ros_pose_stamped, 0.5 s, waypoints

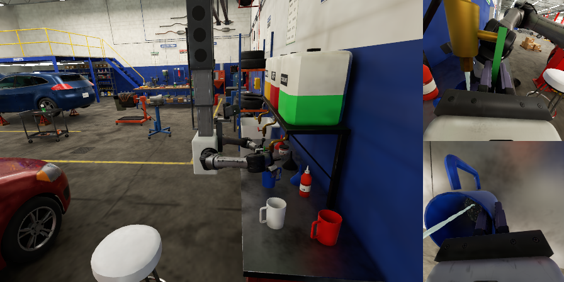R 506 -111 153, 36 20 -91, 39 -92 -4, 11. L 440 -39 273, 10 -98 14, -99 -10 -3, 12. Camera 225 -1542 931, -11 93 -34, 99 11 -4
right_pose: {position: {x: 0.5062, y: -0.1106, z: 0.1526}, orientation: {x: -0.958, y: -0.193, z: -0.202, w: 0.061}}
right_gripper: {position: 0.0107}
left_pose: {position: {x: 0.4404, y: -0.0393, z: 0.2731}, orientation: {x: 0.480, y: -0.446, z: 0.568, w: 0.499}}
left_gripper: {position: 0.0116}

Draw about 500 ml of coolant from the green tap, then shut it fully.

right_pose: {position: {x: 0.5057, y: -0.1110, z: 0.1542}, orientation: {x: -0.958, y: -0.194, z: -0.201, w: 0.060}}
right_gripper: {position: 0.0000}
left_pose: {position: {x: 0.4396, y: -0.0403, z: 0.2726}, orientation: {x: 0.484, y: -0.446, z: 0.573, w: 0.488}}
left_gripper: {position: 0.0000}
